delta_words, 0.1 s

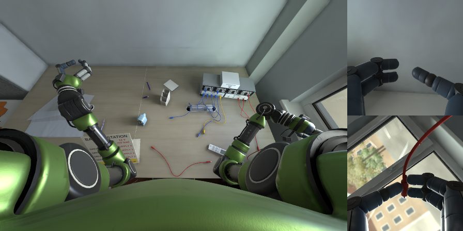R 630 481 134, 82 21 -53, 10 86 50, 5, tips 0 -12 129, 12 11 131, -12 10 131. L -422 341 455, 9 -13 99, -99 -11 8, 20, tips 0 19 129, 12 -18 130, -12 -18 130. Base. Head 0 62. Camera 1715, 0 88 47, 100 0 0

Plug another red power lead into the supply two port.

R left 3 up 70 near 4 tipnear 16 cw 12 tipright 5 close 5t500504497i500496498m500496498 L right 0t500500500i500500500m500500500 B500500500 E500500
